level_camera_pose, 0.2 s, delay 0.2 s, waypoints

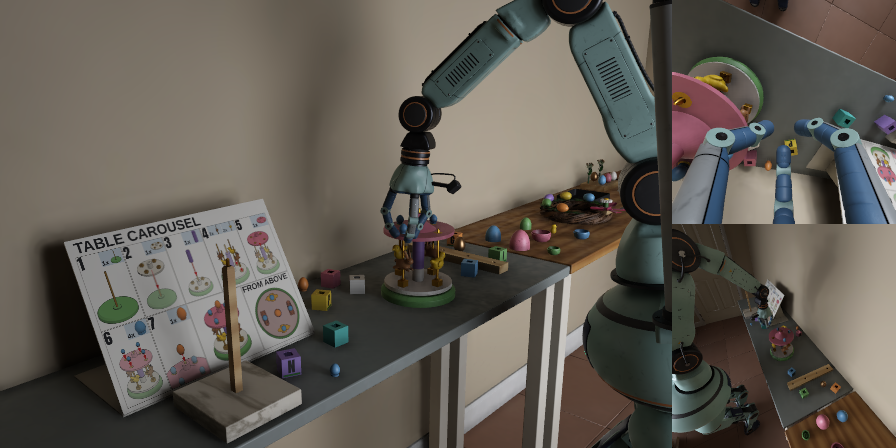R 141 368 1270, -11 99 -2, -81 -10 -57, 28, tips 0 -22 146, 19 11 147, -19 11 146. Base. Camera 1354, -1 26 97, 100 2 0
R535592567489599498419490443028t500500500i500500500m500500500 B500500500

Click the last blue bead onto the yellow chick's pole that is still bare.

R529598555491600498419492441028
